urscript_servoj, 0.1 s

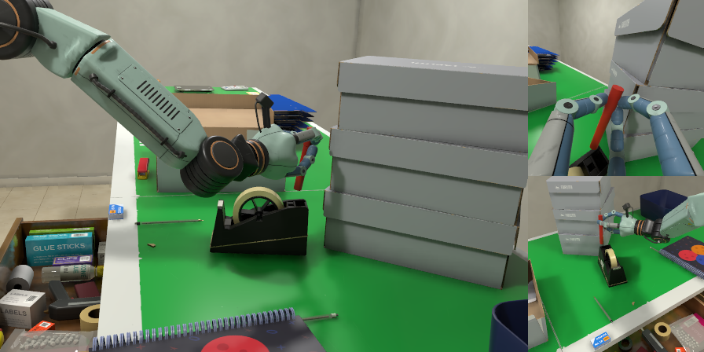R joints 14 47 78 120 61 -30, 775 -4 208, 82 57 -1, 54 -78 -32, 13, tips 0 -21 147, 10 5 144, -8 7 145. Torso joints 289. Camera 454 -905 432, 24 93 -29, 97 -24 5
servoj([0.2459, 0.8132, 1.3540, 2.1006, 1.0628, -0.5208])
rq_move(232)
set_thumb([0.000, -0.021, 0.147])
set_index([0.010, 0.005, 0.144])
set_middle([-0.008, 0.007, 0.145])
set_torso([0.289])

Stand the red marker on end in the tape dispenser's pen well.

servoj([0.2464, 0.8125, 1.3543, 2.0998, 1.0634, -0.5200])
rq_move(255)
set_thumb([0.000, -0.005, 0.139])
set_index([0.013, 0.001, 0.144])
set_middle([-0.006, -0.004, 0.141])
